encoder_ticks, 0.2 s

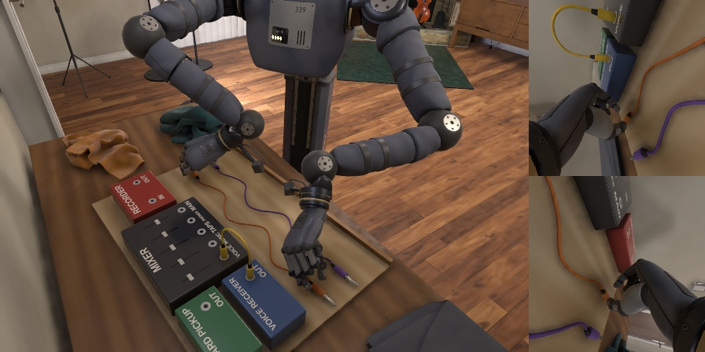R joints 86 8 -127 102 -116 108 -64, 423 -157 40, -25 -59 -76, 89 -45 5, 13, tips 15 27 125, 15 66 125, 6 44 74, -10 41 66, -21 39 60. L joints 41 38 -60 95 3 -65 19, 630 251 41, 33 55 -77, -89 45 -5, 12, tips 15 -28 124, 15 -66 125, 6 -44 75, -10 -40 66, -21 -39 60. Torso joints 687. Base. Camera 1064 330 639, -72 -31 -62, -40 92 0
3032,2139,607,3214,732,3280,1316,13,15,27,125,15,66,125,6,44,74,-10,41,66,-21,39,60,2517,2485,1369,3132,2085,1313,2269,12,15,-28,124,15,-66,125,6,-44,75,-10,-40,66,-21,-39,60,687,0,0,2048

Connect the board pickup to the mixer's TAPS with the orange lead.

3033,2140,607,3216,732,3279,1316,13,15,27,125,15,66,126,6,44,74,-10,40,66,-21,39,60,2517,2485,1370,3131,2084,1314,2270,12,15,-28,124,16,-67,125,6,-43,75,-10,-41,66,-21,-39,60,687,0,0,2048
